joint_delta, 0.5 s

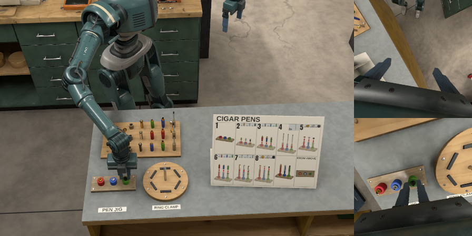R joints 81 69 -106 59 -80 67 -138, 449 -584 57, 0 -1 -100, 80 60 0, 20. L joints 120 32 -101 87 -65 97 -126, 479 149 375, 0 0 -100, 0 100 0, 110. Torso joints 491. Base. Camera 1190 -1234 1441, -40 54 -74, 81 58 -1

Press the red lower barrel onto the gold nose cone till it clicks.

R566549514695424560658503 B500500500
